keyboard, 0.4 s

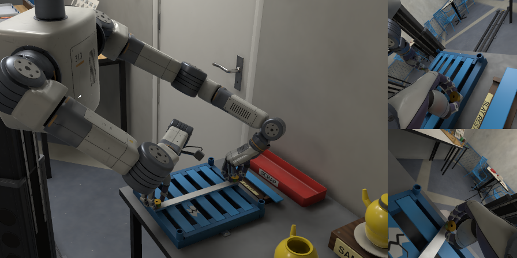R -73 840 1106, 0 100 1, -67 1 -74, 25, tips 14 27 124, 23 67 125, 5 67 125, -10 43 56, -22 42 51. L 179 841 1258, 0 100 -1, 100 0 5, 19, tips 14 -30 124, 24 -65 125, 5 -62 124, -10 -40 62, -21 -40 56. Base. Camera 1663, 2 47 88, 100 -5 0

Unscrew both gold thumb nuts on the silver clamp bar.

R> w1 e49 z9 thumb 0 -2 0 index 0 3 0 middle 1 2 0 ring 0 -2 7 little 0 -2 6 L> q49 x15 thumb 1 -1 0 index 0 2 0 ring 0 0 -3 little 0 0 -3
